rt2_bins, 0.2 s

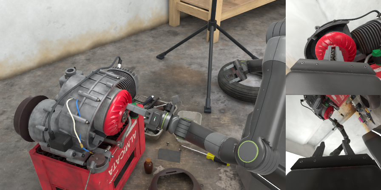R 456 -37 315, -21 95 23, -67 3 -74, 58. L 414 572 443, 85 48 20, 50 -65 -57, 13. Camera -333 1043 1117, 67 -47 -58, -60 -80 -4

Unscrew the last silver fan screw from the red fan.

0 128 128 128 128 128 128 120 126 130 129 55 84 120 236
